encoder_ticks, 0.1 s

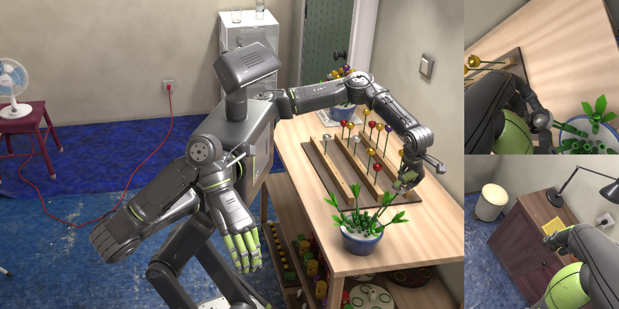R joints 92 113 -33 129 -82 112 -132, 201 -461 433, -1 0 -100, 82 -57 0, 96, tips 15 -12 123, 21 106 124, 4 106 125, -13 107 122, -28 104 102. L joints 105 26 -108 79 95 -97 98, 508 167 222, -44 -17 -88, -51 -76 40, 15, tips 17 -25 106, 17 -66 108, 6 -43 72, -10 -40 64, -22 -40 58. Torso joints 450. Base. Camera 472 -1177 1149, -31 79 -53, 93 36 -2
3090,3332,1675,3514,1116,3325,541,96,15,-12,123,21,106,124,4,106,125,-13,107,122,-28,104,102,3242,2345,816,2950,3133,943,3165,15,17,-25,106,17,-66,108,6,-43,72,-10,-40,64,-22,-40,58,450,0,0,2048

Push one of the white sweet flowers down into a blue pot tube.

3090,3332,1675,3514,1117,3325,541,96,15,-12,123,21,106,124,4,106,125,-13,107,122,-28,104,102,3242,2345,813,2951,3128,942,3165,14,17,-26,106,18,-65,107,6,-43,73,-10,-40,64,-21,-40,58,450,0,0,2048
